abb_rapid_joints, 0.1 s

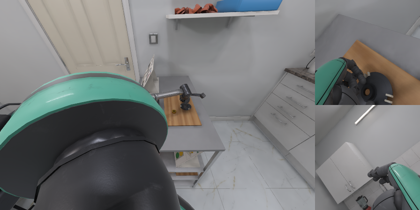R joints 50 12 7 128 13 -70 74, 511 -246 642, 82 57 4, 51 -76 40, 96, tips 15 -12 123, 21 106 124, 4 106 125, -13 107 122, -28 104 102. L joints 21 57 -23 79 -150 62 -125, 509 534 32, -2 0 -100, -72 -70 2, 20, tips 17 -22 106, 17 -71 107, 6 -43 74, -10 -40 66, -21 -39 60. Torso joints 351. Base. Head 63 40. Camera 53 76 568, 33 69 -65, 89 -45 -3
T_ROB_R: MoveAbsJ [49.6,12.4,7.0,127.9,13.1,-70.3,74.3], vmax, fine, tool0;
T_ROB_R: g_MoveTo 96.0;
T_ROB_R: Set_thumb [15.0,-12.0,123.1];
T_ROB_R: Set_index [21.1,105.6,124.2];
T_ROB_R: Set_middle [3.9,106.3,125.3];
T_ROB_R: Set_ring [-12.5,106.7,121.6];
T_ROB_R: Set_little [-28.1,104.4,102.2];
T_ROB_L: MoveAbsJ [21.2,57.3,-22.5,79.0,-149.8,61.7,-124.6], vmax, fine, tool0;
T_ROB_L: g_MoveTo 19.9;
T_ROB_L: Set_thumb [16.8,-22.3,106.2];
T_ROB_L: Set_index [16.9,-71.1,107.2];
T_ROB_L: Set_middle [6.4,-43.2,74.4];
T_ROB_L: Set_ring [-9.6,-40.2,66.2];
T_ROB_L: Set_little [-21.4,-39.3,59.8];
Set_torso [351.1];
Set_base [0.0,0.0,0.0];
Set_head [63.2,39.5];

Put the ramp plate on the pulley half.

T_ROB_L: MoveAbsJ [21.3,56.8,-22.9,78.3,-150.3,61.0,-124.5], vmax, fine, tool0;
T_ROB_L: g_MoveTo 20.5;
T_ROB_L: Set_thumb [16.6,-21.5,106.4];
T_ROB_L: Set_index [16.9,-71.0,107.2];
T_ROB_L: Set_ring [-9.5,-40.2,65.6];
T_ROB_L: Set_little [-21.1,-39.3,59.8];
Set_base [0.1,-0.1,0.0];
